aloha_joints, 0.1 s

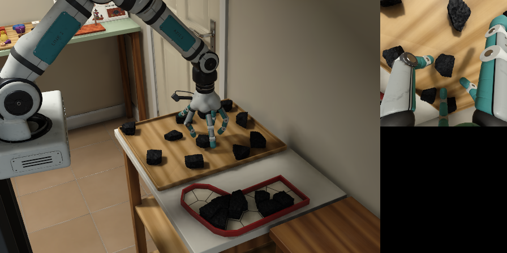R joints -10 39 100 0 41 -1, 605 97 69, 1 0 -100, 98 19 1, 76, tips 0 -46 147, 112 -36 130, 27 38 147, -28 37 147, -113 -36 129. Torso joints 680. Base. Camera 218 -1089 849, 23 82 -52, 96 -29 -3
[-0.175, 0.677, 1.737, 0.000, 0.718, -0.012, 0.48, 0.000, -0.046, 0.147, 0.112, -0.036, 0.130, 0.027, 0.038, 0.147, -0.028, 0.037, 0.147, -0.113, -0.036, 0.129, 0.680, 0.000, 0.000, 0.000]

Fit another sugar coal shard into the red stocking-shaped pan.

[-0.173, 0.678, 1.736, 0.004, 0.720, -0.015, 0.48, 0.000, -0.046, 0.147, 0.113, -0.036, 0.129, 0.027, 0.038, 0.147, -0.027, 0.037, 0.147, -0.113, -0.036, 0.129, 0.680, 0.000, 0.000, 0.000]
